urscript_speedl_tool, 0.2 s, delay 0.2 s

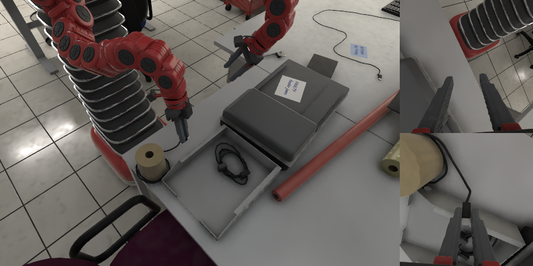R -38 630 460, 13 98 -16, 45 8 89, 14. L 120 530 677, -44 87 22, -34 -39 85, 44. Camera 730, 2 80 60, 100 -2 0

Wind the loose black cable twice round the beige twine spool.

speedl(in_tool([-0.034, -0.047, 0.005, -0.04, -0.10, 0.54]), a=5) # right
rq_move(255) # right
speedl(in_tool([0.000, 0.000, 0.000, 0.00, 0.00, 0.00]), a=5) # left
rq_move(115) # left
